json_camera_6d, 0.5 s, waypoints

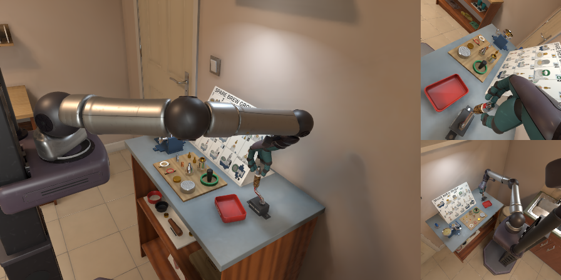R 165 102 967, -1 90 45, -64 -35 68, 27, tips 16 26 124, 24 67 126, 6 68 125, -10 40 66, -21 39 59. Base. Camera 713, 6 -87 -49
{"arm": {"position": [0.165, 0.102, 0.967], "rotation": [-0.766, 0.277, -0.580, -0.643, -0.350, 0.682], "gripper": 0.027, "thumb": [0.016, 0.026, 0.124], "index": [0.024, 0.067, 0.126], "middle": [0.006, 0.068, 0.125], "ring": [-0.010, 0.040, 0.066], "little": [-0.021, 0.039, 0.059]}, "base": [0.000, 0.000, 0.000]}

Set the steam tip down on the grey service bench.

{"arm": {"position": [0.164, 0.100, 0.968], "rotation": [-0.837, -0.313, 0.448, 0.539, -0.337, 0.772], "gripper": 0.027, "thumb": [0.016, 0.026, 0.124], "index": [0.024, 0.068, 0.126], "middle": [0.006, 0.068, 0.125], "ring": [-0.010, 0.040, 0.066], "little": [-0.021, 0.039, 0.059]}, "base": [0.000, 0.000, 0.000]}
